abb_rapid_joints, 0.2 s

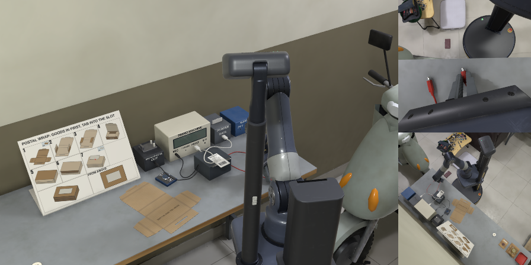R joints -3 40 102 -16 57 152, 393 -31 19, -28 -25 -93, -67 74 0, 10. Torso joints 505. Base. Camera -1135 433 1241, 84 -10 -53, -12 -99 -2
MoveAbsJ [-3.4,39.9,101.7,-15.9,57.1,152.4], vmax, fine, tool0;
g_MoveTo 10.5;
Set_torso [505.0];
Set_base [0.0,0.0,0.0];

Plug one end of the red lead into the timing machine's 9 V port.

MoveAbsJ [-4.4,36.8,101.7,-16.8,59.5,148.8], vmax, fine, tool0;
g_MoveTo 0.4;
Set_base [0.1,-0.2,0.0];
